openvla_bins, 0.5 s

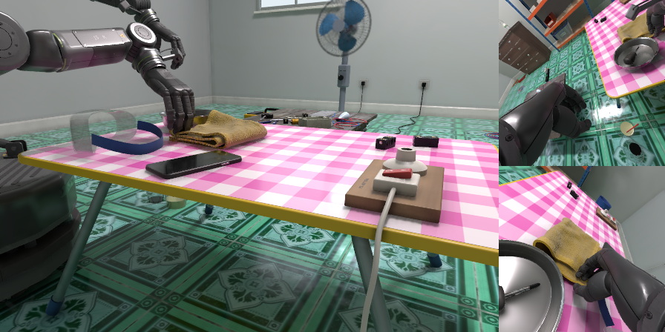R -157 -87 792, 5 97 25, 79 11 -60, 11, tips 15 32 124, 21 57 126, 4 59 125, -13 59 122, -28 61 109. L -267 -331 1127, 1 96 28, -97 -6 24, 23, tips 15 -28 124, 21 -66 125, 4 -66 125, -13 -66 122, -27 -68 110. Camera 492, -1 -96 -28

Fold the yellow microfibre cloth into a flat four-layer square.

133 129 125 128 128 128 0 128 134 128 128 121 127 128 122 128 128 121 128 127 121 128 128 128 128 128 128 128 61 128 128 128 128 128 128 128 128 128 128 128 128 128 128 128
